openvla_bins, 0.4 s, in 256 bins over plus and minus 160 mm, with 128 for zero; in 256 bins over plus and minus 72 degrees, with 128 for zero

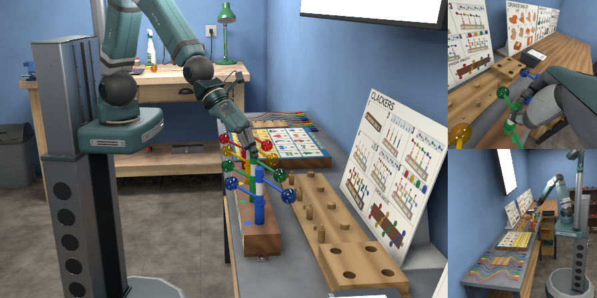R 69 4 1078, 44 81 39, 24 31 -92, 7, tips 17 30 124, 16 59 125, 6 45 63. Base. Camera 541, -2 -95 -32

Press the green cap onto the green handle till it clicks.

129 136 131 128 128 128 0 128 130 127 128 126 128 128 128 128 128 128 128
